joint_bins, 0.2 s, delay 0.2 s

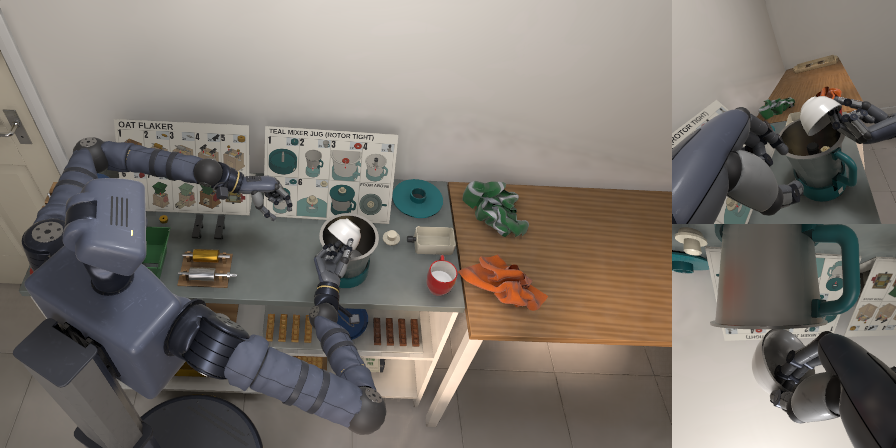R joints 31 67 -67 116 -73 -37 -10, 564 -258 243, 83 -7 56, 44 71 -55, 0, tips 16 40 124, 24 54 125, 7 55 125, -10 43 56, -22 42 51. L joints 82 36 -87 108 -121 30 -127, 534 -58 273, 3 -53 -85, -74 56 -37, 20, tips 15 -22 124, 15 -72 125, 6 -43 74, -10 -40 66, -21 -39 60. Torso joints 792. Base. Camera -274 -640 1460, 56 28 -78, 50 -86 5

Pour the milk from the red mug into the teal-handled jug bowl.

131 132 133 133 151 134 138 0 128 128 128 128 128 128 128 128 128 128 128 128 128 128 128 128 128 128 128 128 128 128 54 128 128 128 128 128 128 128 128 128 128 128 128 128 128 128 128 128 128 128
